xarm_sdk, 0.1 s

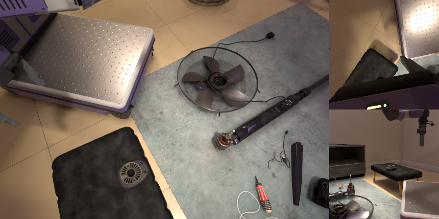R 238 -420 474, 0 0 -100, 0 100 0, 110. Camera 641 -551 872, -12 43 -89, 97 24 -1
arm.set_servo_cartesian([238.2, -419.7, 474.2, 179.9, 0.0, 180.0])
arm.set_gripper_position(850)

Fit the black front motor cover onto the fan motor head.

pass
